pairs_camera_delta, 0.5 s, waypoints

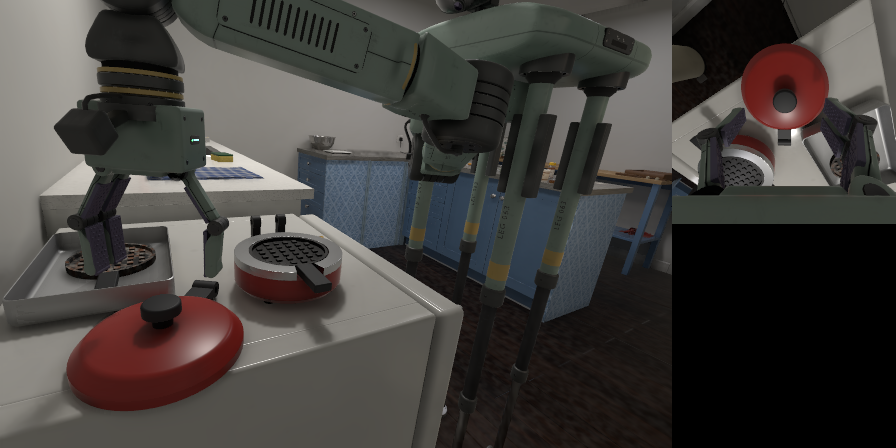R -176 37 327, -7 95 29, -100 -7 1, 95. Base. Camera 1094, 8 -95 -29

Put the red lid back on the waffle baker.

position x=-3 y=+11 z=+2 rotation rx=-0.2 ry=+0.0 rz=+0.5
